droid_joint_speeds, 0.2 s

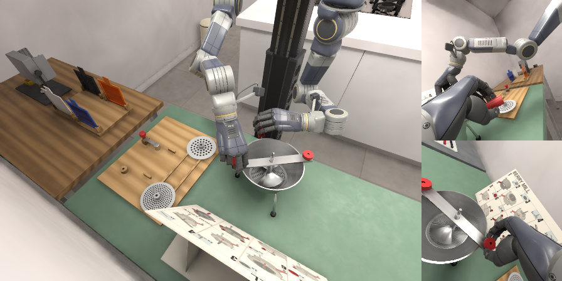R joints -17 68 -36 51 39 -73 -5, 587 166 174, 0 0 -100, 62 78 0, 22, tips 15 29 124, 24 66 125, 7 66 125, -9 40 63, -21 39 57. L joints 78 -3 -44 108 84 -96 -59, 388 136 143, 23 -71 -66, -52 49 -70, 17, tips 16 -31 124, 21 -63 125, 4 -63 125, -13 -61 122, -28 -61 109. Torso joints 653. Base. Camera 916 357 710, -49 -43 -76, -60 80 -5

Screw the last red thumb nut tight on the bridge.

[-0.24, -0.06, -0.23, 0.27, -1.24, -0.36, 2.30, 0.92, -0.001, 0.009, -0.001, -0.001, -0.002, -0.005, 0.000, 0.000, 0.000, 0.000, -0.001, -0.006, 0.000, 0.000, 0.000, 0.00, 0.00, 0.00, 0.00, 0.00, 0.00, -0.01, 0.97, 0.000, 0.000, 0.000, 0.000, 0.000, 0.000, 0.000, 0.000, 0.000, 0.000, 0.000, 0.000, 0.000, 0.000, 0.000, 0.002, 0.000, 0.000, 0.00]
